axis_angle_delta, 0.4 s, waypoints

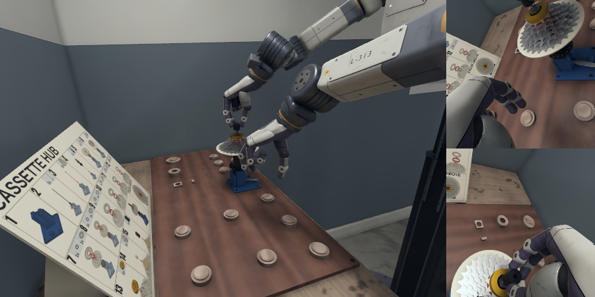R 540 15 1044, 2 1 -100, 92 -38 1, 12, tips 14 31 124, 24 60 126, 6 56 125, -10 41 59, -22 41 54. L 462 177 963, 0 0 -100, -91 42 0, 61, tips 15 -8 124, 24 -85 125, 6 -85 125, -10 -40 66, -21 -39 60. Base. Camera 488 693 1210, 13 -93 -34, -99 -13 -5

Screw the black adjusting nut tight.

right position: -0.2 0.0 -0.1; rotation: -0.03 0.02 -1.00 21.5; gripper: 0.0; thumb: 0.3 0.6 -0.1; index: -0.2 -0.4 -0.2; middle: 0.0 -0.1 -0.1; ring: 0.0 0.0 0.0; little: 0.0 0.0 0.0
left position: 0.0 0.0 0.0; gripper: 6.2; thumb: 0.0 0.1 0.0; index: 0.0 0.0 0.0; middle: 0.0 0.0 0.0; ring: 0.0 0.0 -0.1; little: 0.0 0.0 0.0
base: 0.0 0.0 0.0
